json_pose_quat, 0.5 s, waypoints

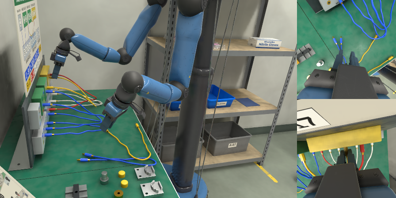R 628 -170 186, 33 1 -94, 1 -100 0, 12. L 421 335 146, 34 -31 -89, -67 -74 0, 24. Base. Camera 528 1147 613, -29 -87 -39, -96 28 7
{"right": {"position": [0.628, -0.170, 0.186], "rotation": [0.003, -0.986, -0.006, -0.169], "gripper": 0.012}, "left": {"position": [0.421, 0.335, 0.146], "rotation": [0.084, 0.906, -0.351, 0.221], "gripper": 0.024}, "base": [0.000, 0.000, 0.000]}

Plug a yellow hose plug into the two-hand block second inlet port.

{"right": {"position": [0.645, -0.170, 0.188], "rotation": [0.003, -0.983, -0.006, -0.184], "gripper": 0.000}, "left": {"position": [0.423, 0.335, 0.146], "rotation": [0.085, 0.906, -0.351, 0.220]}}
